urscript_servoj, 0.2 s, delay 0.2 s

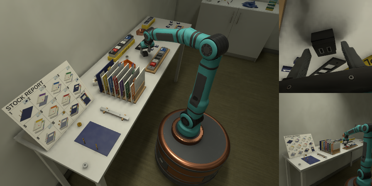R joints 35 -3 113 -9 47 21, 560 -387 40, 25 -32 -91, 79 62 0, 64. Camera 184 938 873, 22 -68 -70, -95 -31 1
servoj([0.6179, -0.0603, 1.9712, -0.1616, 0.8284, 0.3739])
rq_move(107)

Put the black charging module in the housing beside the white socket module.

servoj([0.6186, -0.0602, 1.9703, -0.1608, 0.8297, 0.3727])
rq_move(196)
